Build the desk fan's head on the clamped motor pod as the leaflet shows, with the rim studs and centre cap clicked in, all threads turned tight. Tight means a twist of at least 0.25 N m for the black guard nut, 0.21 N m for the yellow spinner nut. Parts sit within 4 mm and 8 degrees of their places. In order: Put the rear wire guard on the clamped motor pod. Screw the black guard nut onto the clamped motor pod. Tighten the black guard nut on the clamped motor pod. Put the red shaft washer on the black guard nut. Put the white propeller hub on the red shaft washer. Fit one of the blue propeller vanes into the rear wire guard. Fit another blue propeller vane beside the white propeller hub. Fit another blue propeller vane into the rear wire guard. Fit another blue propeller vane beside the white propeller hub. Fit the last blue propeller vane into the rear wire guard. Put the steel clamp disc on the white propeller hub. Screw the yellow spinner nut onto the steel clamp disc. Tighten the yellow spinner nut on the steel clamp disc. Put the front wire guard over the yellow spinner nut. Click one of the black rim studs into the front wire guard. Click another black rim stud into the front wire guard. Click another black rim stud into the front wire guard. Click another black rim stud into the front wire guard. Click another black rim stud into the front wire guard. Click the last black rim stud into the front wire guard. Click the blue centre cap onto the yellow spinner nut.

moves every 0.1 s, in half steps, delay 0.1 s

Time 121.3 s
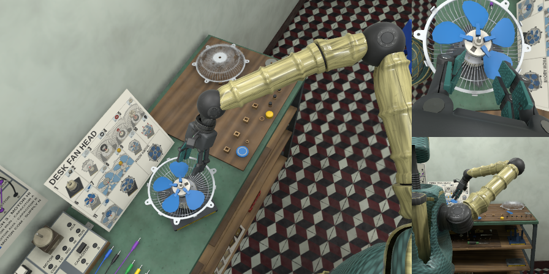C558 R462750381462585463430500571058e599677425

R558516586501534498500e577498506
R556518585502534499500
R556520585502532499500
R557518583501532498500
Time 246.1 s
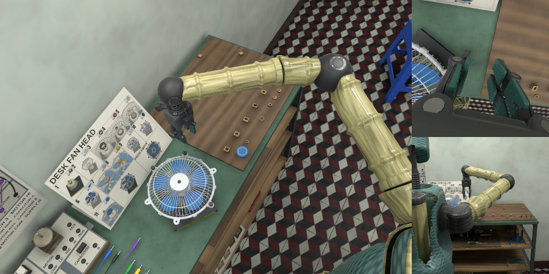C558 R457754414499600500562500578037e576707430

R580520569499506498500e583516524
R578518567501504498500e577516521
R579520565500504500500e582516518
R580522567500506500500e579516515
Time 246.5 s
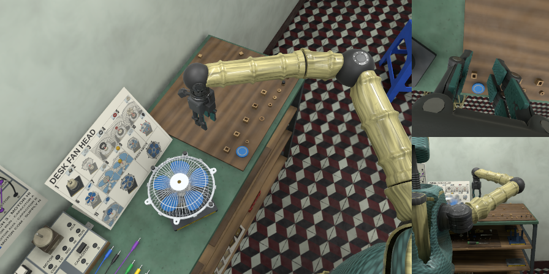C558 R474759430500600500565500576037e595711436

R580522569501506498500e574518511
R578520567501504498500e577516508
R581520565500504500500e577518506
R582520568500506500500e574514503
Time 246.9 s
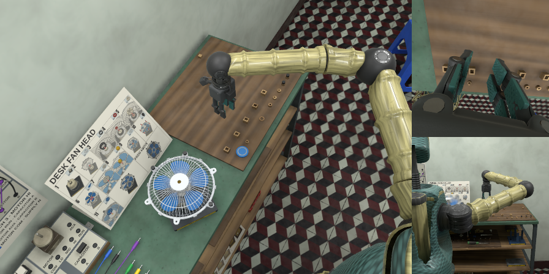C558 R492764445500600500568500573037e612715439

R582522570501506498500e566512501
R578520567501504498500e565512498
R579520565500504500500e563518498
R581518565500506500500e562514495
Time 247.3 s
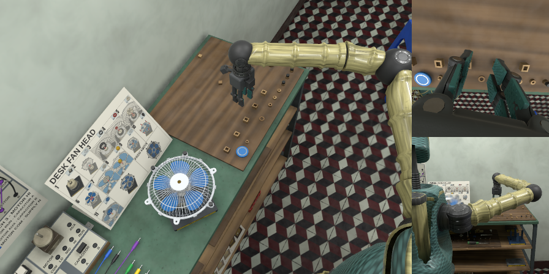C558 R509769460500600500571500571037e628718439

R580520567501506498500e558516494
R578520567501504498500e554516493
R578520567500504500500e555512491
R580520567500506500500e548512491
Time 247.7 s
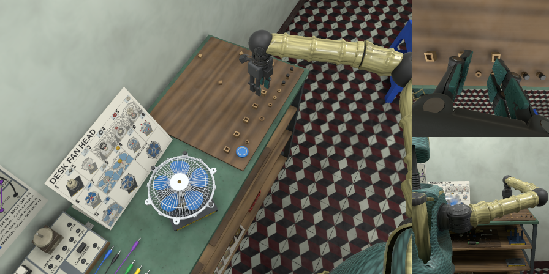C558 R527773476500600500573500568037e641722438

R579520565501506498500e542512492
R576520562502506499500e540510491
R562514552e534506491
R546510536502502501500e524510495
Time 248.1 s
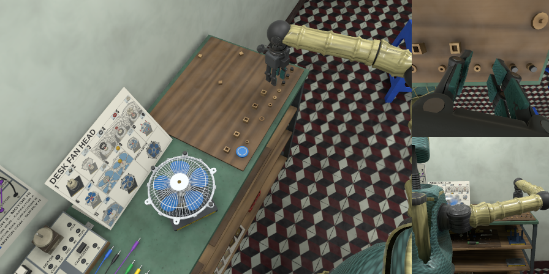C558 R544778491500600500576500565037e652724436

R523504519
hold
hold
hold
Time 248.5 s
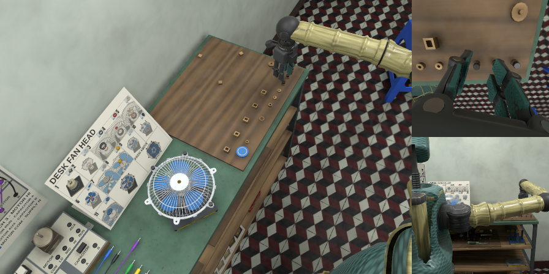C558 R550779496499600500577500564037e655725435

R497518497500500500488
R493536496
R492542498499502498500
R494534498
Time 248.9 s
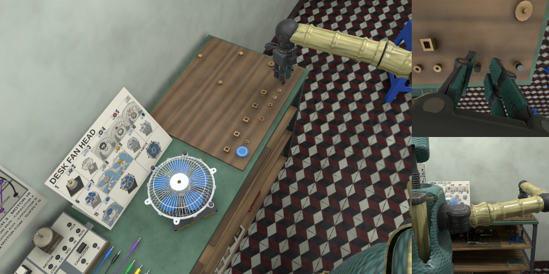C558 R550783496500600500577500564025e654726435

R499520498
hold
hold
R498500499502498501474
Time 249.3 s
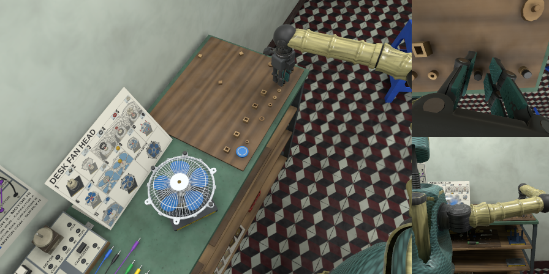C558 R549788496500600500577500563025e653727436

hold
R499498498500500500500
hold
hold
